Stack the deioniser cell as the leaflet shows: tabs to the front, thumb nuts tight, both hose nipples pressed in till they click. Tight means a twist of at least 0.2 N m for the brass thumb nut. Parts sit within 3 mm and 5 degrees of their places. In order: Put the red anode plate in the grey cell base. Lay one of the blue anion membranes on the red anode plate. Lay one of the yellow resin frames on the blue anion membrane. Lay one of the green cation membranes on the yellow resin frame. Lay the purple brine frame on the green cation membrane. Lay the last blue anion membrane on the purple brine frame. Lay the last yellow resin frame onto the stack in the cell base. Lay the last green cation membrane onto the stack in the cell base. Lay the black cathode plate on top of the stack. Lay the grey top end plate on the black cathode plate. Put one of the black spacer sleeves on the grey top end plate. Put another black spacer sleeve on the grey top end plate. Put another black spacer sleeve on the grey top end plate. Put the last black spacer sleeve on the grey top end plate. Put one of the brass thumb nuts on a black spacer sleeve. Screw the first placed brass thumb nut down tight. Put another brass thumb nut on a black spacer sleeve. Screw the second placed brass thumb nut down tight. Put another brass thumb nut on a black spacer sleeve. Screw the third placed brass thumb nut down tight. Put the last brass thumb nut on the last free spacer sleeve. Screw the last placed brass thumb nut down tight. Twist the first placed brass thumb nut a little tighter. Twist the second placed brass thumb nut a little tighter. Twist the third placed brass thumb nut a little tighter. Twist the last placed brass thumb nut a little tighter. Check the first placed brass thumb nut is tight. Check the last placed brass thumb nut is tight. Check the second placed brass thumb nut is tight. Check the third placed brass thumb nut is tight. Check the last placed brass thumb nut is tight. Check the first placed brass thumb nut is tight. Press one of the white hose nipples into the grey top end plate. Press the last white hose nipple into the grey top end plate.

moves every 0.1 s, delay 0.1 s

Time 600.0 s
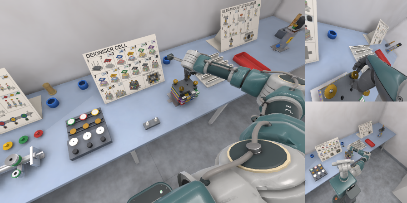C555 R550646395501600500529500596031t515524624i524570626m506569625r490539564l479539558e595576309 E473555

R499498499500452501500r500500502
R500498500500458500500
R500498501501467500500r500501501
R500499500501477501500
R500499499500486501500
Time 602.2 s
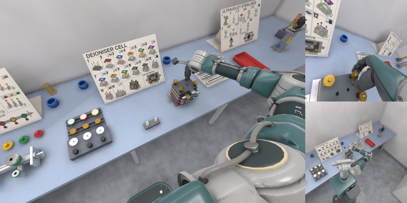C555 R550646396500600501536499593016t514529624i525559626m506560625r491540563l479539557e592579310 E473555

R499500498500560500500l501501498
R499499497500560500500t503522493r499500497l500500498
R499499497500560500500t504522493l500500498
R499500497499559500500r500501497l500500498e443511525
R498500496499542500500
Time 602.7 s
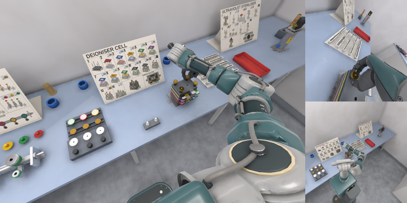C555 R551646395500600501599500517016t513529624i525559626m506560625r490540559l479540554e569589322 E473555

R498499496499520500500m500491496r500501498l500501498
hold
hold
R499498498500500500500t505522493i496486495r499501499l500501499
hold
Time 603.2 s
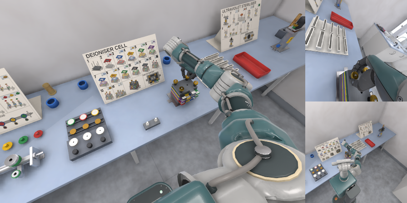C555 R551646395501600500599499489016t514529624i525559626m506560625r490541557l478541551e564589324 E473555

hold
hold
R500499498500500500500
Rt506522493r500501500
hold
hold
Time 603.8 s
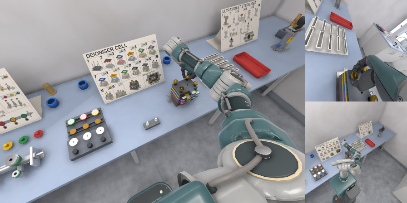C555 R551646395502600501599498488016t514529624i524559626m506560625r490542556l478542551e564589324 E473555

hold
R500499498500500500500
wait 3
R499499498500499500500t505515496i498490497m500494498
R499500497500498501500t501504499i499498499m500499499
R499500497500497501500t500499500i500501500m500501500
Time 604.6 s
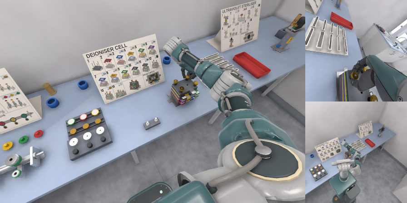C555 R551646395501600501600499490017t514528624i525559626m507560625r490543556l478542551e564589324 E473555

R499500497500495501500t500499500i500501500m500501500
R499500498499480500500t500498500i500502500m500502500
R499499499500463500500t500498500i499502500m500503500
R500499499500452499500t500494500i500508499m500508500r500499502l500499501
R500499499500450499500t500496500i499509499m500508500r500499504l501497503
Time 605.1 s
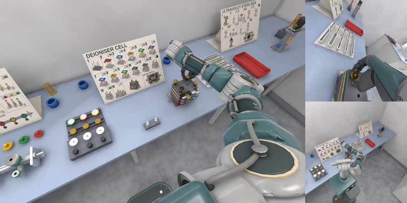C555 R551646395501600500594499533025t514525624i524564626m506565625r490542556l478542551e576588319 E473555

R500499499500450499500t501499500i499506499m500505500l500499504e541481481
R499499500500450500500t501502500m500501500r500499506l500499503
R499498499500450500500i500499500l500501504
R499498499500452500500r500499505l501499504
R500498499500458500500l501499504
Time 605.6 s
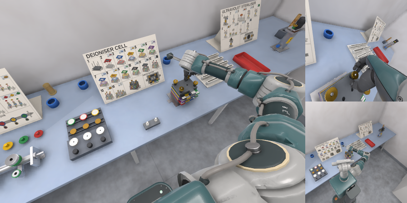C555 R550646395502600500537499593030t515524624i524569625m506570625r490541564l478540557e594578310 E473555

R500499500500466501500
R500498500500477501500r500500501
R500498500500486501500
hold
R500499499501498500500
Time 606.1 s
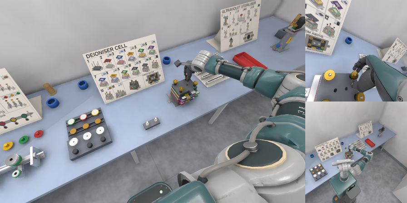C555 R550646396501600500500500600030t515524624i524569625m506570625r490540566l479539559e598573307 E473555

hold
hold
R499499499500501500500t500503500i500498500m500497500
Rt500505500i500495500m500495500
R499499499500502500500m500495500
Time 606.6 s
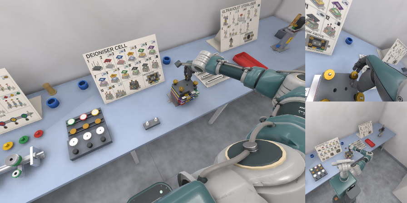C555 R550646396501600501501499600026t515527624i524567625m506567625r490540566l479539559e598573307 E473555

Rt500505500i500495500m500495500
R500499499500502500500t500499500i500495500m500495500
R500499499500505500500i500495500m500495500
R500500498500524501500i499500500m500495500
R499500498500544501500m500494500e480518514
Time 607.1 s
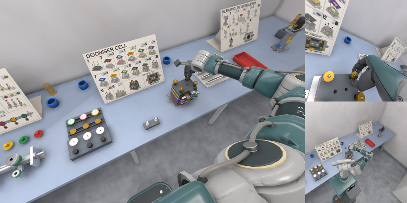C555 R551646396500600500514500599020t515526625i524562626m506560626r490540566l479539559e597575307 E473555

R499500497500557500500t501510498i499495499m500497498r500500499
R499499498501560500500t501518495i499490497m499493496r500500497l500501498
R498499497501560500500t504526492i499487496m499490494l501500497
R498499498500560500500r500500497l501501497e448521526
R499499498500560500500t508523493i497488496m500490496r500500497l501501498
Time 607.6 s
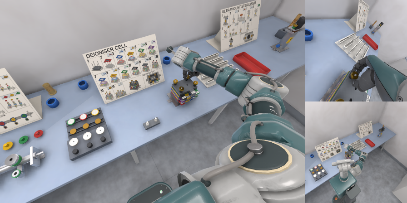C555 R551646395500600501586500551016t510530624i525561625m506559625r490540563l479539557e583585315 E473555

R499499498500557500500t510522493m499489495l501500498
R498499497500538500500t513523493r500500497l500500498
Rl500500498
hold
Rt515522492i498488495r500501497l500501498
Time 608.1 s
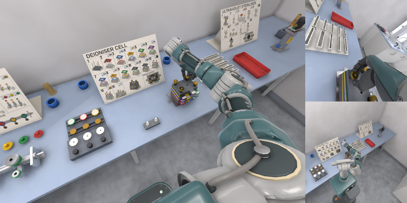C555 R551646395500600501600500490014t508531624i524560625m506559625r490540560l479540554e564590324 E473555

hold
hold
Rt511516496i497490497m500492497l500500499
R500499500500500500500t504505499i499496499m500497499l500500501
R500499500500499500500t499499500i499500500m500501500r500500501l500500501
R499499500500495500500t500499500i500501500m500501500
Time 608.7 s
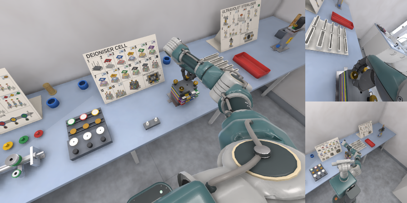C555 R551646395501600500600499491016t509530624i525561625m506560625r490541557l478541553e564590324 E473555

R499499500500477500500t501498500i500502500m500502500
R500499500500456500500t501498500i500502500m500502500e541493484
R501498499500444500500t501495500i500505499m500506499r500499501l500499501
R500498498500442500500t503494500i499507499m500509499r500500502l500500502
R499499499500441499500t505495501i499506500m501508500r500500502l500500502
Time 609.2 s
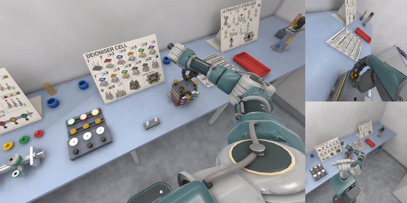C555 R551646395501600500587499548025t510525624i524565625m505565625r490541559l478540553e577587318 E473555

R499499499500442499500t504499500m501504500r500501504l500500502e542473478
R499499499500450500500t503501500m501500500r500500504
R500498499500461501500m500499500l500500502
R499498499500473501500r500500502
R500498500500483500500r500500502
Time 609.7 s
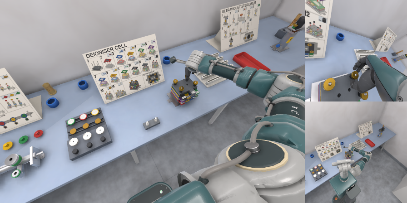C555 R550646396501600500519500598032t515524624i523570625m506570625r490541564l478540557e596575308 E473555

R500499500500492500500l501500502
hold
Rr500499501
Rl500499501
hold
Rt500504500i500495500m500496500
hold
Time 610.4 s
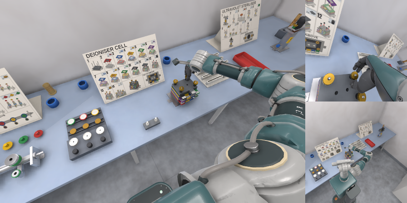C555 R550646396501600500512500599031t515524624i523570625m506570625r490540566l478539559e597574307 E473555

Ri500495500m500496500
Rt500498500i500495500m500496500
Ri500495500m500496500
Ri500495500m500496500
Ri500495500m500496500
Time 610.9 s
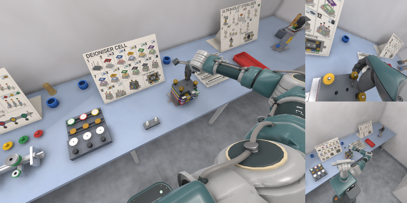C555 R551646396501600500512500599023t515524624i524562626m506562625r490540566l478539559e597574307 E473555

Ri500499499m500496500
Ri500500499m500495500
Rt500501500i500497499m500499500
Rt501506499i499495499m500498498r500500499
Rt501511498i499493498m500496497r500500497l501500498
Rt501514497i498491498m500494497
Rt501510498i499492498m500495498r500500497l501501497
